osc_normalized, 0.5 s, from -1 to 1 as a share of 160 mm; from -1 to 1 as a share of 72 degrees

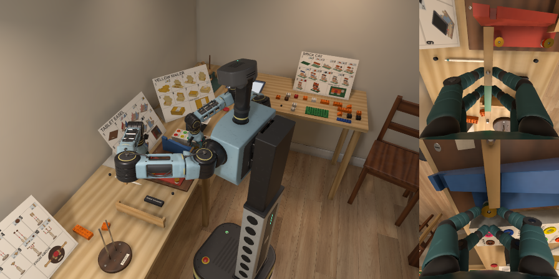R 411 -180 53, 4 -26 -97, 99 16 0, 24, tips 19 -20 130, 19 20 131, -19 7 130, -19 -7 130. L 484 201 162, 4 0 -100, -97 -26 -4, 5, tips 19 9 130, 19 -12 131, -19 -12 130, -19 9 130. Base. Camera -407 903 1212, 43 -64 -64, -82 -57 1

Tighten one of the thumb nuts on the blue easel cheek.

[0.004, -0.005, 0.002, 0.002, 0.001, 0.036, 0.35, -0.006, -0.033, 0.008, 0.000, 0.033, 0.009, 0.000, 0.107, 0.008, 0.000, -0.107, 0.008, 0.000, -0.005, 0.001, 0.000, 0.000, 0.000, 1.00, 0.000, 0.000, 0.000, 0.000, 0.000, 0.000, 0.000, 0.000, 0.000, 0.000, 0.000, 0.000, 0.000, -0.001, -0.001]
